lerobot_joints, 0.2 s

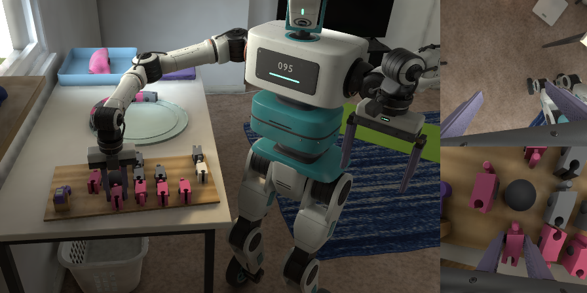R joints 77 37 -83 68 -99 85 157, 572 -276 33, 0 0 -100, -81 59 0, 38. L joints 2 119 15 122 123 -89 35, 319 353 276, 0 0 -100, 0 -100 0, 128. Torso joints 371. Base. Camera 1151 555 821, -67 -52 -53, -63 78 3
{"right_j1.pos": 77.3, "right_j2.pos": 36.8, "right_j3.pos": -83.5, "right_j4.pos": 67.6, "right_j5.pos": -99.0, "right_j6.pos": 85.1, "right_j7.pos": 156.7, "right_grip.pos": 30, "left_j1.pos": 2.4, "left_j2.pos": 118.6, "left_j3.pos": 15.4, "left_j4.pos": 121.8, "left_j5.pos": 123.5, "left_j6.pos": -88.8, "left_j7.pos": 34.9, "left_grip.pos": 100, "t1.pos": 371.3, "forward.pos": 0.0, "left.pos": 0.0, "turn_left.pos": 0.0}

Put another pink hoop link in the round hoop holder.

{"right_j1.pos": 79.2, "right_j2.pos": 37.4, "right_j3.pos": -82.8, "right_j4.pos": 68.9, "right_j5.pos": -98.3, "right_j6.pos": 87.4, "right_j7.pos": 157.2, "right_grip.pos": 22, "left_j1.pos": 2.5, "left_j2.pos": 118.6, "left_j3.pos": 15.4, "left_j4.pos": 121.9, "left_j5.pos": 123.4, "left_j6.pos": -88.9, "left_j7.pos": 34.9, "left_grip.pos": 100, "t1.pos": 371.4, "forward.pos": 0.0, "left.pos": 0.0, "turn_left.pos": 0.0}
